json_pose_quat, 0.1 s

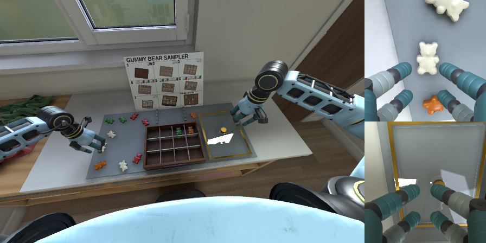R 394 -293 159, 0 0 -100, 0 100 0, 11, tips 19 -13 131, 19 14 131, -19 14 131, -19 -14 131. L 386 367 56, -4 0 -100, -11 -99 0, 29, tips 19 23 131, 19 -23 131, -19 -23 131, -19 23 131. Base. Camera 124 -8 593, 56 -6 -83, -11 -99 0
{"right": {"position": [0.394, -0.293, 0.159], "rotation": [0.002, 0.002, 1.000, 0.000], "gripper": 0.011, "thumb": [0.019, -0.013, 0.131], "index": [0.019, 0.014, 0.131], "middle": [-0.019, 0.014, 0.131], "ring": [-0.019, -0.014, 0.131]}, "left": {"position": [0.386, 0.367, 0.056], "rotation": [0.000, -0.998, 0.054, 0.019], "gripper": 0.029, "thumb": [0.019, 0.023, 0.131], "index": [0.019, -0.023, 0.131], "middle": [-0.019, -0.023, 0.131], "ring": [-0.019, 0.023, 0.131]}, "base": [0.000, 0.000, 0.000]}

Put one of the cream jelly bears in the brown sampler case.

{"right": {"index": [0.019, 0.013, 0.131], "middle": [-0.019, 0.013, 0.131], "ring": [-0.019, -0.013, 0.131]}, "left": {"position": [0.381, 0.366, 0.050], "rotation": [0.000, -0.998, 0.058, 0.015], "gripper": 0.030, "middle": [-0.019, -0.022, 0.131]}}
